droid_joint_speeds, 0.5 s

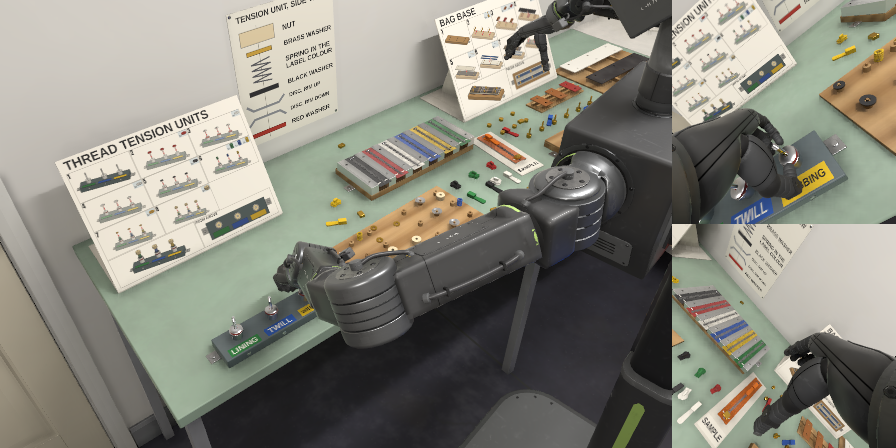R joints 35 91 -21 126 -103 71 -142, 442 -358 291, 0 0 -100, 100 0 0, 81, tips 13 -10 103, 18 89 104, 3 90 105, -11 90 102, -24 88 86. L joints 83 74 -116 103 57 -24 45, 491 347 40, -2 -13 -99, -99 13 1, 17, tips 13 -18 90, 14 -59 92, 6 -36 59, -8 -34 53, -18 -33 48. Torso joints 778. Base. Camera -157 873 933, 54 -53 -65, -72 -69 -4

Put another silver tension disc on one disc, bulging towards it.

[0.00, 0.00, 0.00, 0.00, 0.00, 0.00, 0.00, 0.00, 0.000, 0.000, 0.000, 0.000, 0.000, 0.000, 0.000, 0.000, 0.000, 0.000, 0.000, 0.000, 0.000, 0.000, 0.000, 0.17, 0.11, 0.05, 0.15, 0.21, -0.20, -0.18, 0.79, 0.000, 0.000, 0.000, 0.000, -0.003, 0.000, 0.000, 0.000, 0.002, 0.000, 0.000, 0.003, -0.002, 0.001, 0.002, 0.000, 0.000, 0.000, 0.000]
